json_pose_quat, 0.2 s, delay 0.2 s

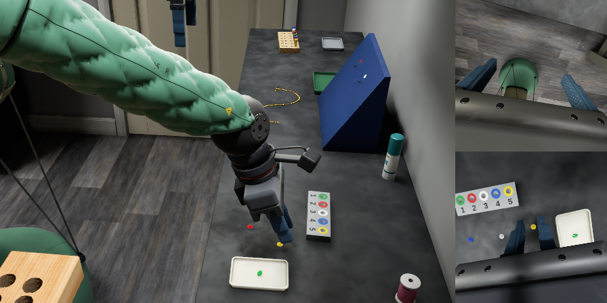R 856 -360 37, 37 0 -93, 0 -100 0, 22. L 641 -22 245, 0 0 -100, 0 -100 0, 110. Camera 829 -963 590, -9 83 -56, 99 11 0
{"right": {"position": [0.856, -0.360, 0.037], "rotation": [0.001, -0.982, -0.001, -0.191], "gripper": 0.022}, "left": {"position": [0.641, -0.022, 0.245], "rotation": [0.001, -1.000, 0.000, 0.001], "gripper": 0.110}}

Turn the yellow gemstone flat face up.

{"right": {"position": [0.853, -0.361, 0.034], "rotation": [-0.003, -0.952, 0.000, -0.305]}, "left": {"position": [0.641, -0.022, 0.246]}}
